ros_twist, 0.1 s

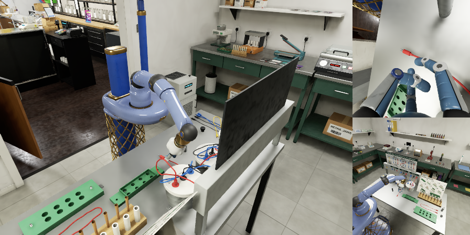R 513 -207 63, -54 10 -83, 82 -14 -55, 26, tips 0 28 102, 15 8 146, -15 8 146. Base. Camera 1103 -832 794, -56 65 -51, 75 66 2

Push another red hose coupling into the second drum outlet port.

twist: {linear: {x: -0.038, y: 0.005, z: -0.042}, angular: {x: 0.00, y: 0.00, z: 0.05}}
gripper: {position: 0.026}
thumb: {thumb_x: 0.000, thumb_y: 0.000, thumb_z: 0.000}
index: {index_x: 0.000, index_y: 0.000, index_z: 0.000}
middle: {middle_x: 0.000, middle_y: 0.000, middle_z: 0.000}
cmd_vel: {linear: {x: 0.000, y: 0.000}, angular: {z: 0.00}}
